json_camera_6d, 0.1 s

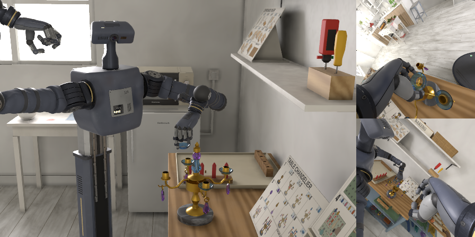R -427 -221 1331, 31 88 34, 90 -39 18, 13, tips 18 27 107, 18 67 108, 6 43 74, -10 40 66, -22 39 60. L 21 104 1642, 0 96 28, 65 -21 73, 35, tips 15 -12 124, 15 -80 125, 7 -44 70, -10 -41 62, -21 -40 57. Base. Camera 829, 1 -96 -26
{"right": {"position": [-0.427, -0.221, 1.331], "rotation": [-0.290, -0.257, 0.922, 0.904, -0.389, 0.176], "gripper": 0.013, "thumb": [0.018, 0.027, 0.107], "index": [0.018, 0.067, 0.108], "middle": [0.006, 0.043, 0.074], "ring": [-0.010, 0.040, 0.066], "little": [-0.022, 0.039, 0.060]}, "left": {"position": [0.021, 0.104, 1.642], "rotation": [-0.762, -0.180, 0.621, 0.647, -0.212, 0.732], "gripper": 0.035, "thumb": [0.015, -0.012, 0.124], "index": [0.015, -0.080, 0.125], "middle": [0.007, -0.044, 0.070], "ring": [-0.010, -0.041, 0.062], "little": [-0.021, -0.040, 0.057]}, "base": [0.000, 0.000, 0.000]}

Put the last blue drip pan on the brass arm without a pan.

{"right": {"position": [-0.427, -0.221, 1.331], "rotation": [-0.291, -0.258, 0.921, 0.904, -0.390, 0.176], "gripper": 0.013, "thumb": [0.017, 0.027, 0.107], "index": [0.018, 0.067, 0.108], "middle": [0.006, 0.043, 0.074], "ring": [-0.010, 0.040, 0.066], "little": [-0.021, 0.039, 0.060]}, "left": {"position": [-0.008, 0.097, 1.601], "rotation": [-0.583, -0.222, 0.781, 0.812, -0.164, 0.560], "gripper": 0.020, "thumb": [0.015, -0.015, 0.124], "index": [0.015, -0.076, 0.125], "middle": [0.007, -0.044, 0.071], "ring": [-0.010, -0.041, 0.062], "little": [-0.021, -0.040, 0.057]}, "base": [0.000, 0.000, 0.000]}
